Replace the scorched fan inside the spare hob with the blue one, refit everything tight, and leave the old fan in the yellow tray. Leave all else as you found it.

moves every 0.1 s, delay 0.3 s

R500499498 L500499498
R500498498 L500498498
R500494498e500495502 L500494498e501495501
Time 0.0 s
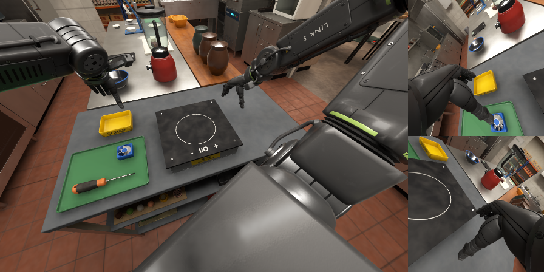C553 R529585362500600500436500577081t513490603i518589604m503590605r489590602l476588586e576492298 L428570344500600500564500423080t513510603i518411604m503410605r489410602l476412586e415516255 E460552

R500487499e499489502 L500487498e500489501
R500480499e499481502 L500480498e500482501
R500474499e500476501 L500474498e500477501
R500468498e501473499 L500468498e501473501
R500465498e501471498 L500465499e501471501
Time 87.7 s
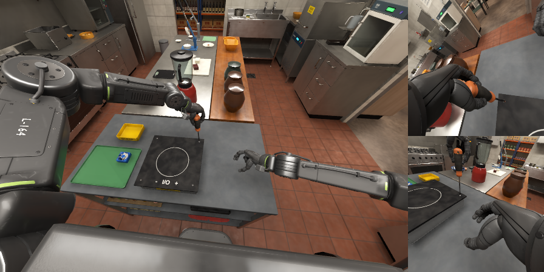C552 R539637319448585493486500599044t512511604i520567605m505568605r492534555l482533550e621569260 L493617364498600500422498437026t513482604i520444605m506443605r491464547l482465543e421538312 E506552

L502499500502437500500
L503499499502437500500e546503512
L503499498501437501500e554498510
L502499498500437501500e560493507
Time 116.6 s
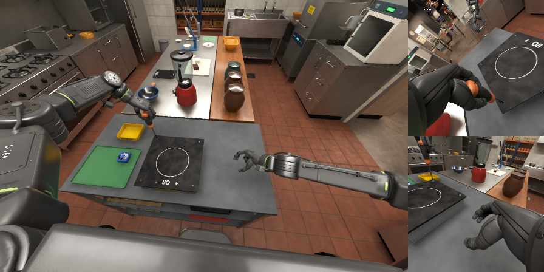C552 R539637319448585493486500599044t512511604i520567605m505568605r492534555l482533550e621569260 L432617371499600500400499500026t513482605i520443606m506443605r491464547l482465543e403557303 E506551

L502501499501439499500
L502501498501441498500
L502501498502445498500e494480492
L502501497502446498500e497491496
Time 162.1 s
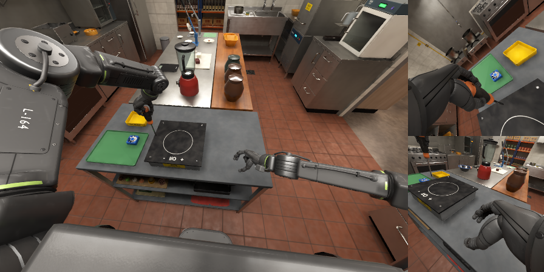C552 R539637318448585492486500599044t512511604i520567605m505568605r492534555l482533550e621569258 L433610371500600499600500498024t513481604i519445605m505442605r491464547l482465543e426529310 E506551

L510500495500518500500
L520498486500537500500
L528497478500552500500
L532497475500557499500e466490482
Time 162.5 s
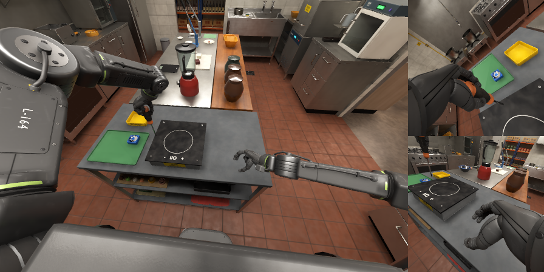C552 R539637319448585493486500599044t512511604i520567605m505568605r492534555l482533550e621569260 L433609372500600499600500498024t513481604i519445605m505442605r491464547l482465543e426530312 E506552

L534497476500559499500e456507481
L534498479500560499500e448523480
R499500500 L533498480500560499500e447535479
L533497480501560499500e451539478
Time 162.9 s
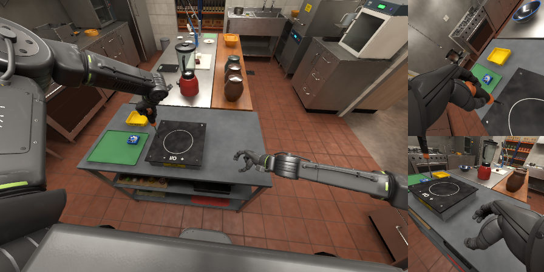C552 R539637318448585493486500599044t512511604i520567605m505568605r492534555l482533550e621569260 L440609367499600499588500453024t513481604i519445605m505442605r491464547l482465543e420524307 E506551

L532496479501559499500e459534478
L531496479501559499500e468522479
L531498478501560499500e478514483
L532499479501560499500e484511487
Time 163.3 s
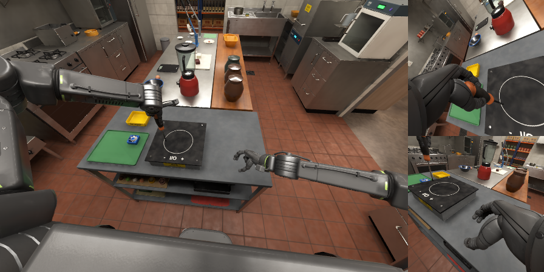C552 R539637319448585493486500599044t512511604i520567605m505568605r492534555l482533550e621569260 L452609360499600499540499408024t513481604i519445605m505442605r491464547l482465543e404532301 E506551

L533500479501560499500
L532501480500560499500
L532501480500559499500e504505505
L532501481500559498500e509512511
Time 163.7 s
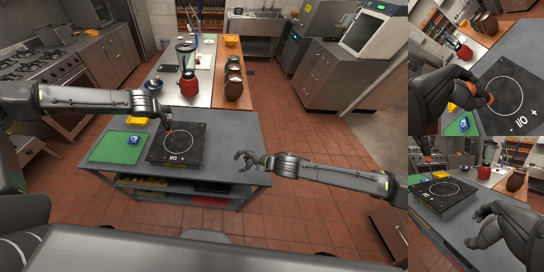C552 R539637319448585493486500599044t512511604i520567605m505568605r492534555l482533550e621569260 L462609354499600499475499403024t513481604i519445605m505442605r491464547l482465543e395538295 E506552

L533502481500559498500
L534502480500560498500
L534502480500560498500
L535502479499560498500
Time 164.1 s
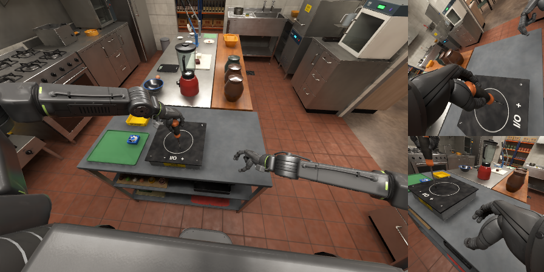C552 R539637319448585493486500599044t512511604i520567605m505568605r492534555l482533550e621569260 L472609347498600500421498439024t513481604i519445605m505442605r491464547l482465543e395540296 E506552

L535501478499560498500e541521530
L533501479499558498500e544516529
L524500484499542498500
L514500490500524498500
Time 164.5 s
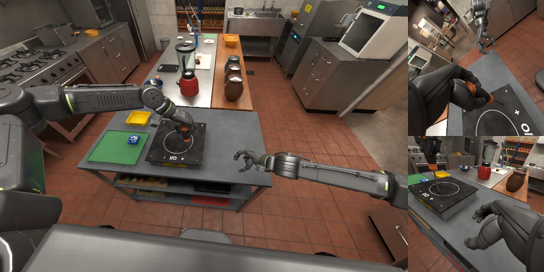C552 R539637319448585493486500599044t512511604i520567605m505568605r492534555l482533550e621569260 L483610341498600501400498500024t513481604i519445605m505442605r491464547l482465543e402547302 E506552

L505499495500510499500
L500499497
hold
hold
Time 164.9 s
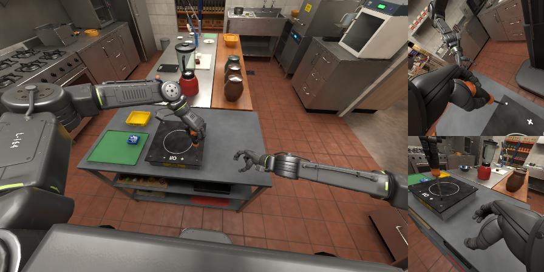C552 R539637318448585493486500599044t512511604i520567605m505568605r492534555l482533550e621569260 L491611336500600500413500549024t513481604i519445605m505442605r491464547l482465543e412551309 E506551

hold
hold
hold
L499499499
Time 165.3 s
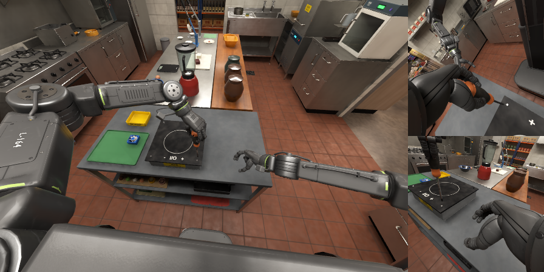C552 R539637318448585493486500599044t512511604i520567605m505568605r492534555l482533550e621569260 L492611335500600500415500552024t513481604i519445605m505442605r491464547l482465543e413551310 E506552

L498499499
hold
hold
hold
L499504498
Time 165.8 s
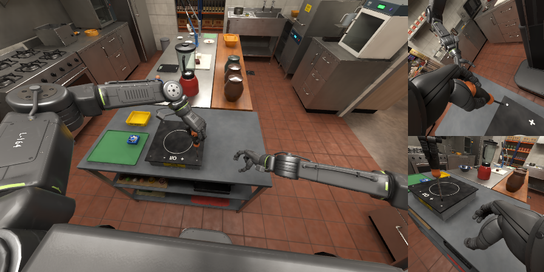C552 R539637318448585493486500599044t512511604i520567605m505568605r492534555l482533550e621569260 L492611336500600500415500552024t513481604i519445605m505442605r491464547l482465543e413551310 E506552

L498509496
L497512495
L497513494
hold
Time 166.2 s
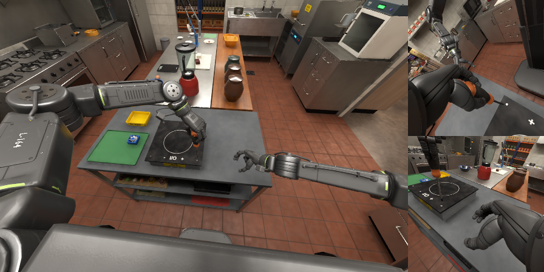C552 R539637318448585493486500599044t512511604i520567605m505568605r492534555l482533550e621569260 L491612335500600500415500552024t513481604i519445605m505442605r491464547l482465543e413551309 E506551

L498505497
L499501498
hold
hold
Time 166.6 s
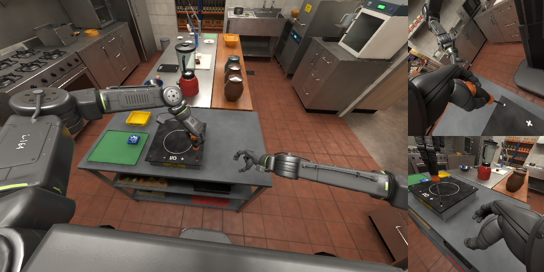C552 R539637318448585493486500599044t512511604i520567605m505568605r492534555l482533550e621569260 L491615334500600500415500552024t513481604i519445605m505442605r491464547l482465543e412554309 E506552

L500501499
L499503499
L499504499
L499504498
L500503498
hold
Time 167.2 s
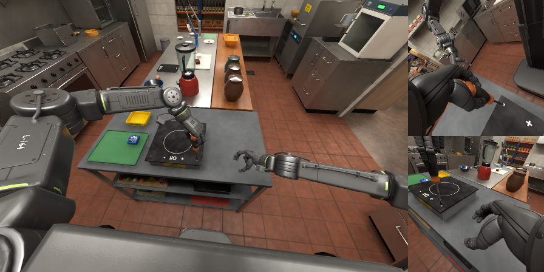C552 R539637318448585493486500599044t512511604i520567605m505568605r492534555l482533550e621569260 L491616334500600500415500552024t513481604i519445605m505442605r491464547l482465543e412554309 E506552

hold
hold
L500501500500495501500
L501501501500489501500
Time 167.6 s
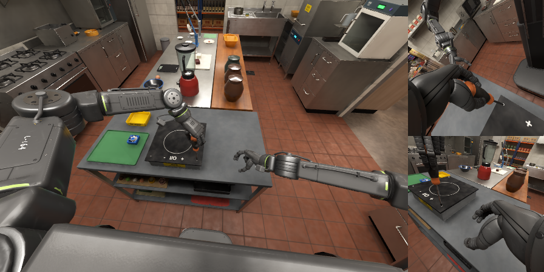C552 R539637319448585493486500599044t512511604i520567605m505568605r492534555l482533550e621569260 L491617334500600500415500552024t513480604i519445605m505442605r491464547l482465543e412555309 E506551

L501501502500478500500e492494496
L501501502500468500500
L500501501500456500500
L500501501501447500500e487469491
L500501499501445500500
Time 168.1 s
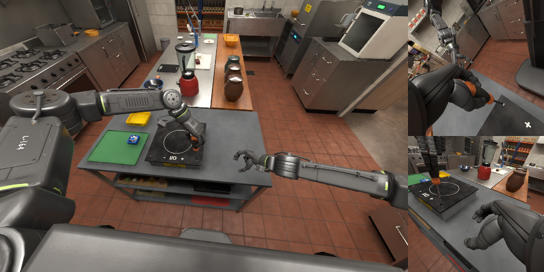C552 R539637319448585493486500599044t512511604i520567605m505568605r492534555l482533550e621569260 L491617335499600500410499543024t513480604i519445605m505442605r491464547l482465543e411554309 E506552

L500500497500447499500e493476494
L500501496500448498500
L500501498500445498500
L500500500502441498500
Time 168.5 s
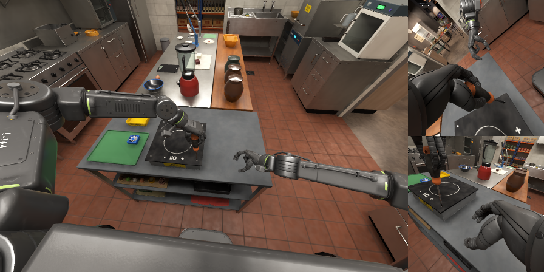C552 R539637319448585493486500599044t512511604i520567605m505568605r492534555l482533550e621569260 L491618336497600500400497491024t513480604i519444605m505442605r491464547l482465543e407546306 E506551

L500500502502437499500
L500500502503436499500
L501500501502436499500e535510521
L501500500502437500500e550490525
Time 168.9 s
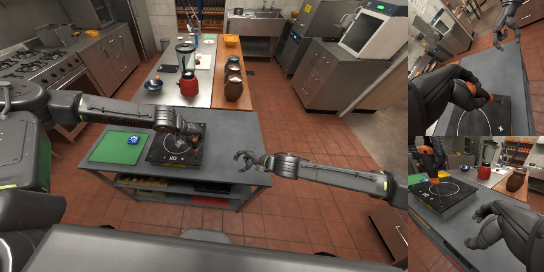C552 R539638319448585493486500599044t512511604i520567605m505568605r492534555l482533550e621569261 L491618335498600498422497438024t513481604i519445605m505442604r491464547l482465543e405547305 E506551

L501500499501437500500e568459526
L500500499501437501500e582439521
L498500500502437502500e589434512
L496500501502436503500e586445503
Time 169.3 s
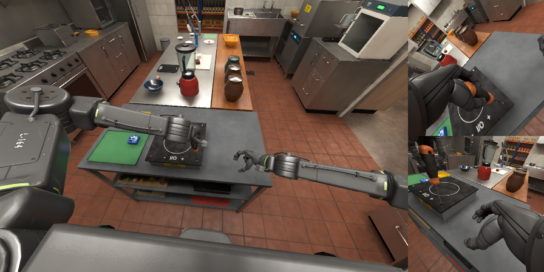C552 R539637319448585493486500599044t512511604i520567605m505568605r492534555l482533550e621569261 L492618335501600498480498402024t513481604i519445605m505442604r491464547l482465543e414551310 E506551

L496500501501436503500e576461497
L497500500501439502500e566473493
L498500500500445501500e556481491
L498500499500458501500e542487492
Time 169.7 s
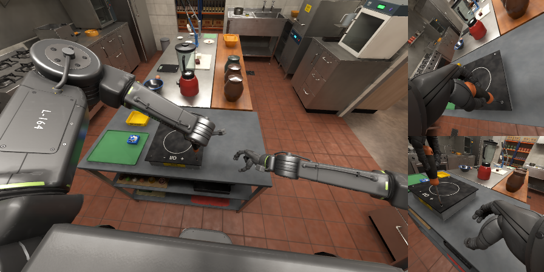C552 R539637319448585493486500599044t512511604i520567605m505568605r492534555l482533550e621569260 L492618335502600499547498412024t513481604i519445605m505443604r491464547l482465543e439532315 E506551

L499500499500474501500
hold
hold
hold
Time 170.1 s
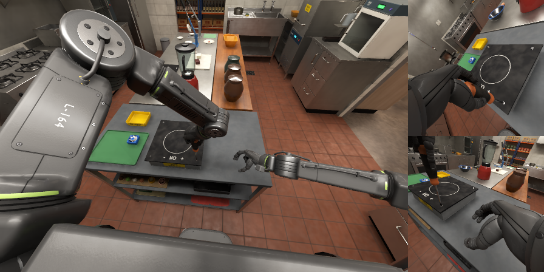C552 R539637319448585493486500599044t512511604i520567605m505568605r492534555l482533550e621569260 L491618335501600500589499455024t513481604i519445605m505443604r491464547l482465543e456524313 E506552

hold
hold
L499496499500502500500
L499493499500505500500
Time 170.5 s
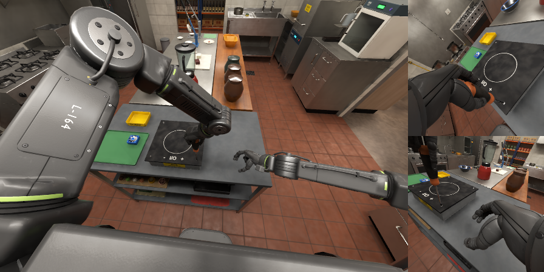C552 R539637319448585493486500599044t512511604i520567605m505568605r492534555l482533550e621569260 L491618335500600500593500464024t513481604i519445605m505442604r491464547l482465543e460524312 E506551

L498492499500514500500
L498494498500526500500
L497497498500543500500
L498499498500558500500e468492499
L498499497500567500500e451500501
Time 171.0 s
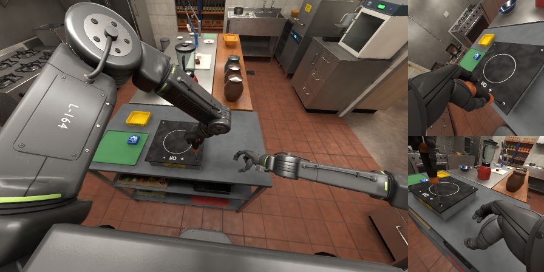C552 R539637318448585493486500599044t512511604i520567605m505568605r492534555l482533550e621569260 L491616335501600500591500459024t513481604i519445605m505442604r491464547l482465543e459522311 E506551

L499499497500572500500e433512503
L499499497500573499500e417526501
L499499497500574499500e407538495
L498499497501574499500e407546487
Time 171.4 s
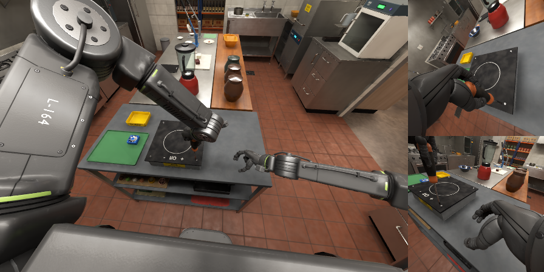C552 R539637319448585493486500599044t512511604i520567605m505568605r492534555l482533550e620569260 L491616335500600499556499417024t513481604i519445605m505442604r491464547l482465543e450519311 E506551

L497498498501574499500e416545480
L496499499501572499500e436535479
L496499499501570498500e465510484
L498498500501562497500e491490492
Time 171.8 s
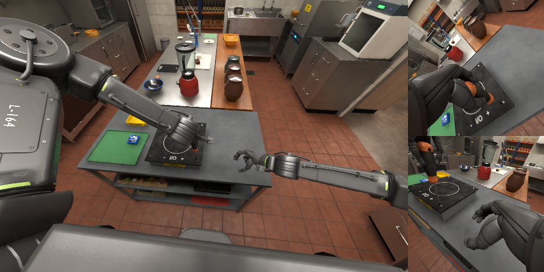C552 R539637319448585493486500599044t512511604i520567605m505568605r492534555l482533550e621569260 L492616334499600497478497402025t513481604i519445605m505442604r491464547l482465543e424528310 E506551

L500497503502552496500t500480494i500507498m499511497e497495497
L502496505502544496500e493520500
L501497504501544497500e488544501
L499498500500554498500e495556505
